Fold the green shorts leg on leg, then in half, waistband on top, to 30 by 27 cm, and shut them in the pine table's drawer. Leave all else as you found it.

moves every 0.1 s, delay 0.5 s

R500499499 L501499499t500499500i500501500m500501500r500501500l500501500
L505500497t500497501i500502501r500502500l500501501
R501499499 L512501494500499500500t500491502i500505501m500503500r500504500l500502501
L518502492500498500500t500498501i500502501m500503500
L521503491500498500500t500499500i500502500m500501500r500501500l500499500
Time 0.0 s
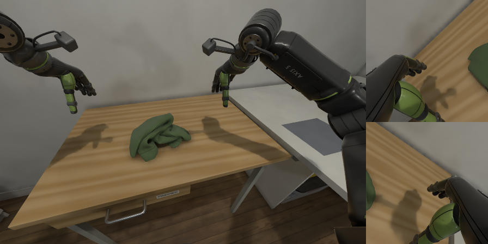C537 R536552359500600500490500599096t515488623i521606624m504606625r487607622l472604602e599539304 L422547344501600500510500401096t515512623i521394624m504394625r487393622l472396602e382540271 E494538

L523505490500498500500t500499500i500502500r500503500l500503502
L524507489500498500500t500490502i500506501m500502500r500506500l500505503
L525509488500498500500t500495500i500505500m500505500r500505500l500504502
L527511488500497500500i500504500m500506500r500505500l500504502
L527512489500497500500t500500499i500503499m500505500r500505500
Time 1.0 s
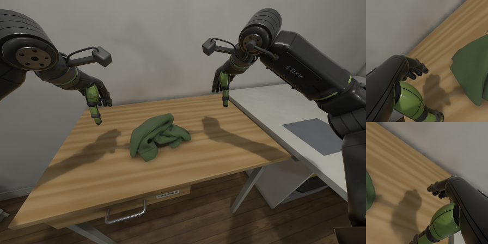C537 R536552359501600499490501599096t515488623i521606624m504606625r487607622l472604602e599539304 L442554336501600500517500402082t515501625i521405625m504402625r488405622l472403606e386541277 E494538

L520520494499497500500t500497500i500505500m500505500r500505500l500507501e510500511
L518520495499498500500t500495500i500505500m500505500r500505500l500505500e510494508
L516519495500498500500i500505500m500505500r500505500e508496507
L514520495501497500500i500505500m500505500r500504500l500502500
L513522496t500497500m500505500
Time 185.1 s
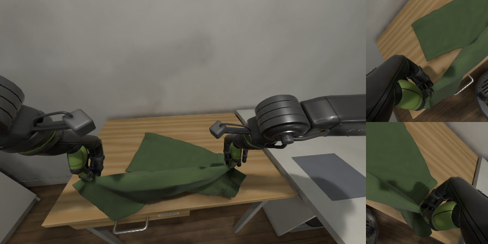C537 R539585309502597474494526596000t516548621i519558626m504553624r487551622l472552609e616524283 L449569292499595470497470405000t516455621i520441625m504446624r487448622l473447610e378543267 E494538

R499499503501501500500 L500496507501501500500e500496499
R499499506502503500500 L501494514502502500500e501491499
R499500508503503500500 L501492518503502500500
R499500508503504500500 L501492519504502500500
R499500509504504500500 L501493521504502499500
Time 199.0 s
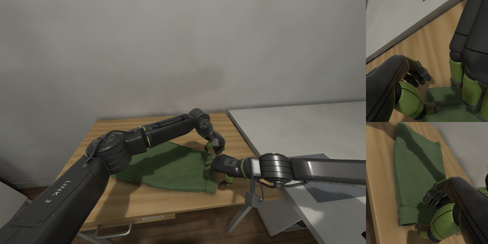C537 R533618314489599509421486559042t515519624i521575625m504575625r487576622l473578609e627551273 L537618346488599496406488469042t515482625i521425625m504424625r487424622l473422610e453567306 E494538

R499514498502500502500 L501513499500500501500
R499513498502500502500 L500513499500500502500
R499513498502500502500 L500512499
R499510499502500502500e501511496 L501509499
R499507499e501509497 L500507499500500500500
R499506499e499508499 L499506499
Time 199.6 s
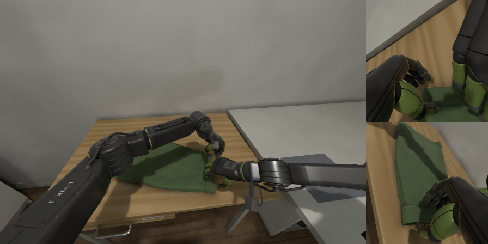C537 R533623314486598510421483559042t515519624i521575625m504575625r487576622l473578609e627554273 L537622346487599496406486469042t515482625i521425625m504424625r487424622l473422610e454570305 E494538

R499506499e499506500 L499506499
R499503499e500504499 L499502499
hold
Li500499501
hold
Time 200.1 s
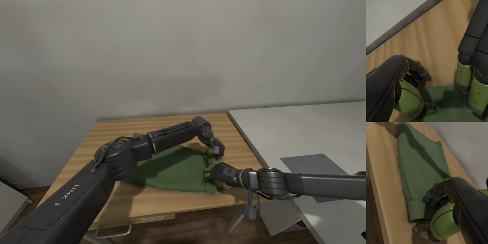C537 R532629314483598513422479558042t515519624i521575625m504575625r487576622l473578609e627559272 L538628346485599495406485469042t515482625i521425625m504424625r487424622l473422610e456573304 E494538

Rr500496500l500497500 Lt500499500r500504500l500504500
R499501500501500501500t501506500i500497500m500499500r500494500l500495500 L498501499499500501500t500493499i500502500m500502500r500506500l500506500
R499501500501500502500t501513498i500494499m500497499l500495500 L497501499499500502500t501487498i500505499m500503499
R498501500502500503500t502523495i500489498m500494499 L497501498499500503500t501478495i500510498m500506499r500503500l500503500
R498500501502500503500t502523494i499488498m500492499r500497500l500497500 L496501498499500503500t502479494i500512497m500507498r500503500l500503500
R498499500502500503500t502521493i499487497m500491498r500496500l500496500 L497500498499500503500t502476491i500514496m500509498r500504500l500504500
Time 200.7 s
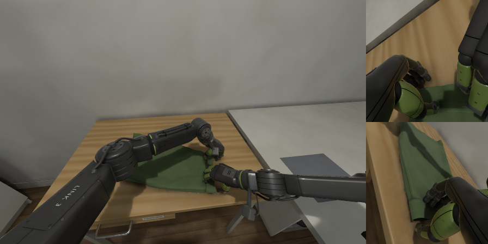C537 R532630314483598513422479558042t515519624i521575625m504575625r487575622l473577609e627560272 L538629347486599496406485469042t515482625i521426626m504425625r487425622l473423610e457573304 E494538

R498499500503500503500t501516494i500488497m500491498r500495500l500494500e502507493 L498499498499500503500t502483494i500511498m500508499r500505500l500505500
R498500499503500503500t501510497i500491498m500493499r500494500l500494500 L498498498499500503500t501489496m500507499r500504500l500504500
R499499500502500503500m500495500r500495500l500495500e502508492 L498498499500500503500i500509498m500505499r500504500l500504500
R498499501i499491498m500496500r500495500l500496500 L498499499499500504500t501492497i499510497m500505499r500505500l500505500
R498500500i500490497r500496500l500496500 L497499499499500504500r500505500l500505500
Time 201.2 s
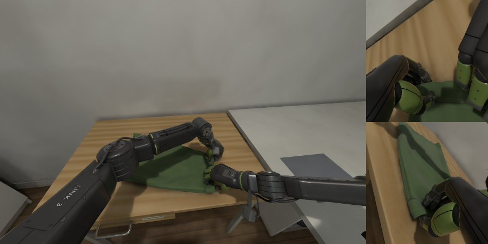C537 R531630314479596515423474558005t517544619i520562623m504567624r487568622l473571609e627562271 L537630346482598494407480469006t517457619i521439622m504433623r487432622l473430610e458572304 E494538

R497499501m500497500r500496500l500496500 L498499499499500503500t501491497i499510497m501504500
R497500501t501510496i500488497m501496500e499505500 L497499499499500503500t501489496i500512497m501504500r500503500l500502500
R497500500t501513494i499487496m501496499r500498500l500498500e499506499 L497500498t501488495i500513496m500505499l500502500
R497500500t501514493i499486495m500496498r500498500l500498500e499506499 L497500498t501487493i500514495m500505498r500503499l500502500
Rt501516493i499485495m500495498r500498500l500497500e499503500 L497500498t501485493i499515495m500506498r500503499l500503500
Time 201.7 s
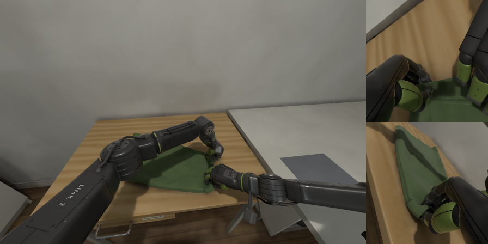C537 R531631315475595518424469557000t517547619i520561624m504559623r487560622l473563609e628565269 L536629346475597492408474470000t517453618i520440624m504440623r487439622l473437610e461571304 E494538

R497500500l500498500 L496501498
R497500501r500499500 L496501498
R497500501t502517492i499483494m500495499r500498500l500498500 L496502498t501484492i499516494m500506498r500502500l500502500
hold
R499500500i500482493m500494498r500498500 L497502499
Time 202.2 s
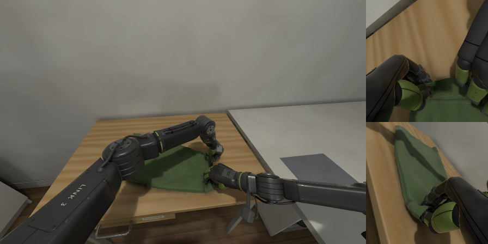C537 R530631316475595518424469557000t517547619i521560625m504557623r487557622l473559609e627567269 L535630346473596491409471470000t517452619i521440625m504442623r487443622l473441610e462570304 E494538

Rt502518491r500498500l500498500 Li500517494m501506498r500502500
Lt502483492
Ri499481493m501494498 Ll500501500
Rt501518491 Lm500506497
Rr500499500 Lt501482491i499518493m500507497r501502500l500502500
R499499499t501519490i497481493m500494497l500499500 L497501499
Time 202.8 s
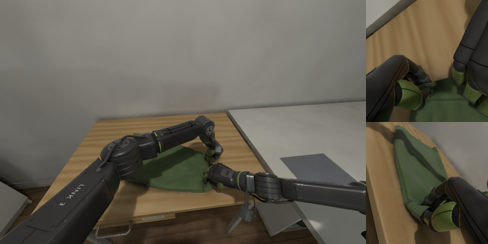C537 R529631316475595518424469557000t517547620i521560626m504555624r487554622l473556609e627568270 L534629345473596491409472470000t517452620i520440625m504443624r487445622l473444610e461570304 E494538

R498496498500500499500t500520490 L497498499
R497493498499500498500r500499500 L496495499501500499500
R496490499499500498500 L496491499501501498500
R496488499499500498500i498480492m501494497 L496487499
R496486499499500498500r500499500l500499500 L496485499501501498500
R496485499498499498500 L496485499501501498500i499519493
R496485499498499498500 L496486500501501498500e493492502
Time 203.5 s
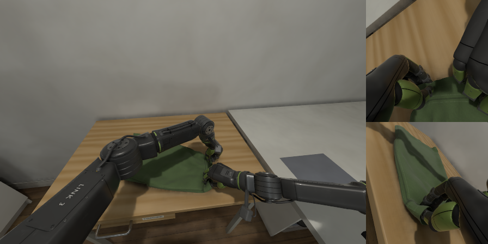C537 R529630316476595518423470557000t518547621i522560626m504554624r487552622l473554609e627567270 L534629345473596491409471470000t517452620i521440626m504444624r488447622l473446610e459570304 E494538

R496486499498499497500 L496486500500501497500t501482491
R496487499 L496486499m501506497
R496488498499500498500 L496487499501500498500t501481490r500501500l500501500
R497489498499500498500 L497489499501501498500i498519492
R497491498 L498492499
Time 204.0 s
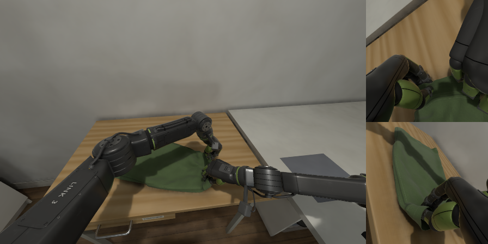C537 R527624316479597515422474557000t517547621i519560626m505554624r487551622l473553609e626564273 L532623345476597493407475471000t518452620i522440626m504445624r488448622l473446610e455567306 E494538

hold
hold
L499499499
hold
hold
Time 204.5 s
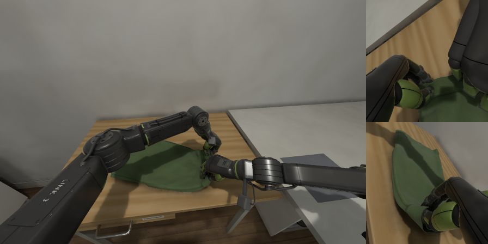C537 R526618316483598513421479557000t517547621i519560626m505554624r487551622l473553609e626562275 L531617346480598494406479473000t518452621i522440626m504446624r488448622l473446610e452565306 E494538

hold
L498499499
R499499500
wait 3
R501501499 L501504499
R503503499 L503509499500499501500
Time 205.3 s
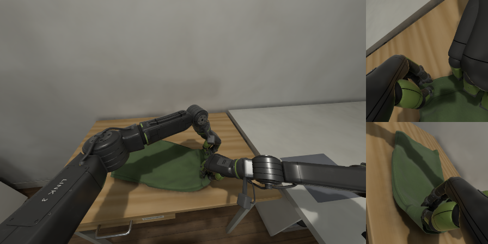C537 R526617316483598513421479557000t517547621i519560626m505554624r487551622l473553609e625562275 L530616346480598494406479473000t518452621i522440626m504446624r488448622l473447610e451565306 E494538

R505504499 L503511499
R505504499500501500500 L503511499
R505504500 L503511499500500501500
R505504500 L503511499500499501500
R505504500 L503511498500499501500
R504504499500501499500 L503510498
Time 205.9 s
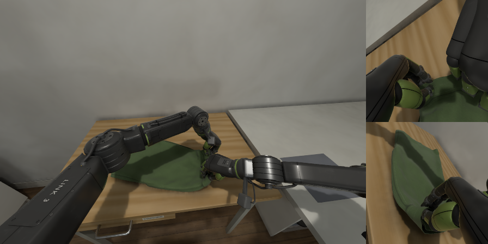C537 R527619316483598513421479557000t517547621i519560626m505554624r487551622l473553609e626562274 L531619346479598494407478472000t518452621i522440626m504446624r488448622l473447610e453567306 E494538

R502502499 L502505499t499488495i498516495m500503499r500499500l500499500
Lt498503501i498507498m500498501r499494500l500495500
R499499500500500500500 L499498500500500499500t497513503i499501499m500495501r500493500l499492500
L500498499t497516503i499498499m500492501r500492500l499491500
L500498499501500499500t497517503i500496499m500492501r500493500l500493500
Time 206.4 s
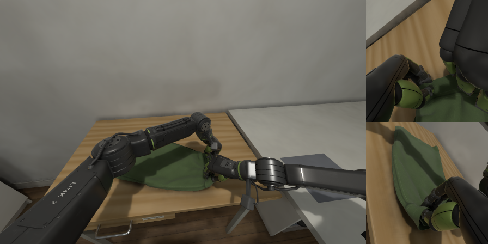C537 R530621316483598513421479558000t517547621i519560626m505554624r487551622l473553609e627562272 L533626346477597493407476471000t518452621i522440626m504446624r488448622l473447610e457570305 E494538

L500498499501500498500t499510501i500494500m500494500r500494500l500494500
L500498500i500495500m500496500r500495500l500495500
Lt500504500i500495500m500495500r500494500l500494500
L501496499501500499500i500496500
L500495500501500498500t500505500i500495500m500495500r500494500l500495500
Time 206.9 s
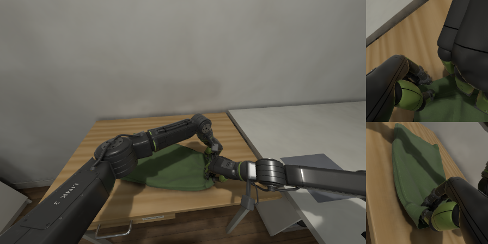C537 R530622317484598512422479559000t517547621i519560626m505554624r487551622l473553609e627562272 L534626346478597493407477471009t515465624i521440625m504440625r488441622l472438610e457570305 E494538

L500495500
L500495499500501499500t501505500i500495500m500495500r500495500l500495500
L501495499500501498500
L501495500t500505500i500495500m500495500r500495500l500495500
L500496500501500499500
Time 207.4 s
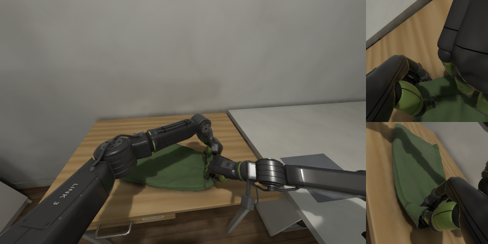C537 R530622317484598512422479559000t517547621i519560626m505554624r487551622l473553609e627562272 L535626346481598494406480471026t514474624i521433625m504432625r488432622l473430610e456570305 E494538

L500495500501501499500t500505500i500495500m500495500r500495500l500495500
L500495500501501498500t500504500
L500496500
L500497499
hold
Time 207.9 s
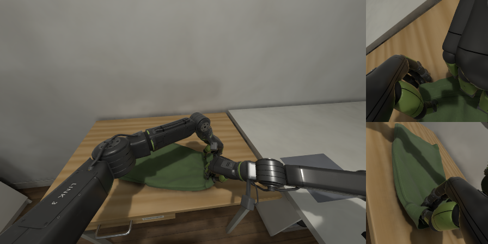C537 R530622317484598512422479559000t517547621i519560626m505554624r487551622l473553609e627562272 L535624347483598494406482472039t515480624i521426625m504426625r488425622l473423610e455570305 E494538

hold
hold
L499503499501500497500
L499508498501500495500t500501500i500499500m500499500r500499500l500499500e492507499
L499510498501500495500e491508498
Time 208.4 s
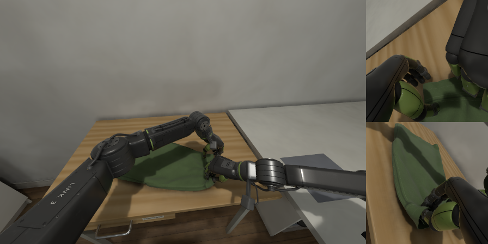C537 R530622317484598512422479559000t517547621i519560626m505554624r487551622l473553609e627562272 L536622347485599496405484472048t515485624i521422625m504422625r487421622l473419610e455570305 E494538

L499509498502500495500e493508499
L499508498
L499505499
L500503499
L500503499
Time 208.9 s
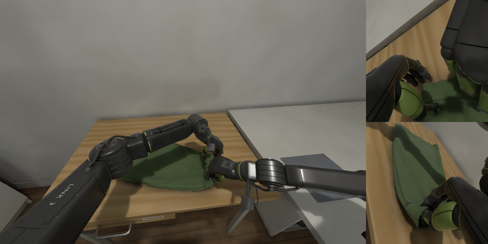C537 R530622317484598512422479559000t517547621i519560626m505554624r487551622l473553609e627562272 L536625347490599497404490472049t515485624i521421625m504421625r487421622l473418610e452572305 E494538

L499504499
L499503499
hold
L499501498
hold
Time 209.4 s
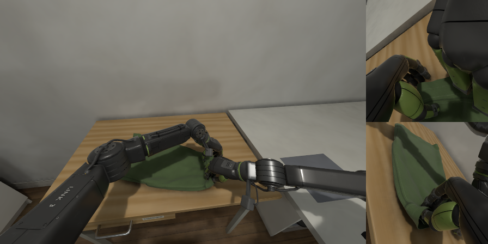C537 R530622317484598512422479559000t517547621i519560626m505554624r487551622l473553609e627563272 L536629347493600498404492472049t515485624i521421625m504421625r487420622l473418610e451575304 E494538

hold
L498501498t501497500i500501500m500501500r500506500l500506500
L497501498t501490499i500504500m500502500
L497501498t501481497i500509499m500505499
L496501498499500501500t501479496i500511499m500506499r500503500l500502499
L496501498t502475493i499515497m500509498r500504500l500503500
L497500498500500501500t502479493i499513497m500509498r500505500l500505500
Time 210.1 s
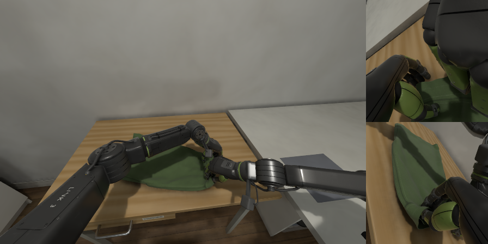C537 R530622317484598512422479559000t517547621i519560626m505554624r487551622l473553609e627563272 L536630347493600498404493472049t515485624i521421625m504421625r487421622l473419610e451575304 E494538

L497500498500500501500t502485495i500510498m500508499r500506500l500506500
L497499499500500501500t501493499m500506500r500506500l500506500
L497499499500500502500t500498500i500505500r500505500l500506500
L497499498t500498500m500503500r500505500l500505500
L497500498499500501500t500500501m500503500r500505500l500504500
